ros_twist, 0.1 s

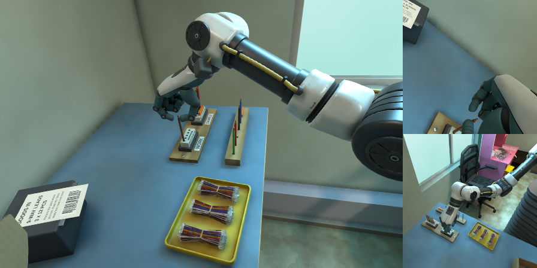R 608 -293 105, 7 3 -100, 94 34 7, 5, tips 18 33 106, 18 61 108, 7 44 74, -10 41 66, -22 39 59. Camera 259 66 415, 50 -64 -58, -82 -56 -10

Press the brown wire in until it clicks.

twist: {linear: {x: 0.006, y: 0.000, z: -0.033}, angular: {x: 0.00, y: 0.00, z: 0.00}}
gripper: {position: 0.005}
thumb: {thumb_x: 0.000, thumb_y: 0.000, thumb_z: 0.000}
index: {index_x: 0.000, index_y: 0.000, index_z: 0.000}
middle: {middle_x: 0.000, middle_y: 0.000, middle_z: 0.000}
ring: {ring_x: 0.000, ring_y: 0.000, ring_z: 0.000}
little: {little_x: 0.000, little_y: 0.000, little_z: 0.000}
